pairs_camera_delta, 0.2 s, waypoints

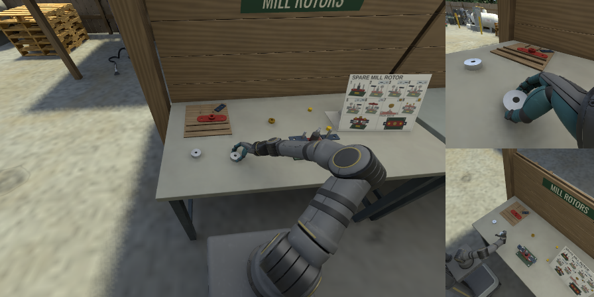R 63 36 837, -58 65 49, -27 -72 63, 43, tips 13 11 105, 18 67 105, 3 67 105. Base. Head -6 49. Camera 670, 0 -66 -75

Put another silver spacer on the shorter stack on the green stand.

position x=+0 y=-3 z=-3 grip=-15 thumb thumb_x=+2 thumb_y=+26 thumb_z=-6 index index_x=-1 index_y=-17 index_z=-3 middle middle_x=+0 middle_y=-11 middle_z=-2 | base forward=+0 left=+0 turn_left=+0.0 | head pan=-0.2 tilt=-0.1
